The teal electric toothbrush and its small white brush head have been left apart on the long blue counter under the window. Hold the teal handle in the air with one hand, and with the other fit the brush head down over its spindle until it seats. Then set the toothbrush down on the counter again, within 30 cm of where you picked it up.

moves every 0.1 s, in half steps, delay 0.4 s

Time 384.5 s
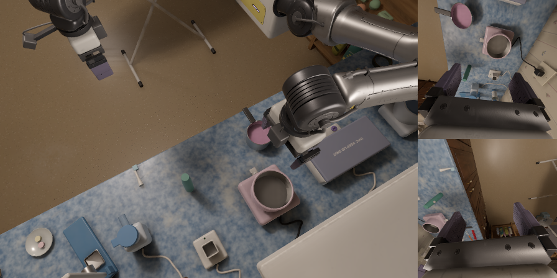C567 R428632357500600500450500587094e464612426 L536633302500600500550500413094e612602329

hold
B500499505
B500496519
B500492537
B500488552
B499485561
B498484565
B497486562
B497488553
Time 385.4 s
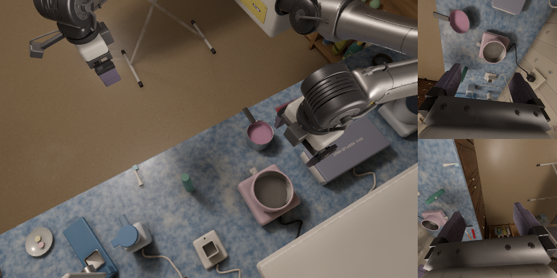C567 R435632350500600500444500583094e465612423 L546633303500600500556500417094e618602334

B498491539
B499496521
hold
hold
hold
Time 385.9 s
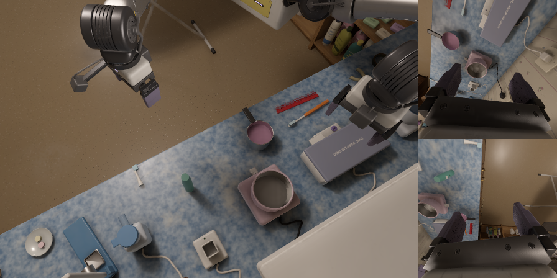C567 R457632336500600500427500569094e471612412 L576633314500600500573500431094e640602359

hold
hold
hold
L500502500
L503508499500502500500
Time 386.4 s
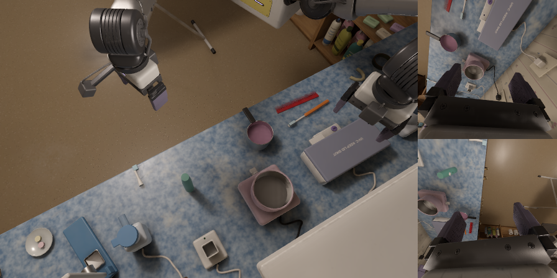C567 R460632334500600500426500567094e472612411 L579633315500600500574500433094e643602364

L506518496499508502500
L508530493499512502500
L506542492499518502500e513546486
L504552491499524502500e513560482
L498564490496530503500e512574479
Re500500500 L489572490496534503500e507582475
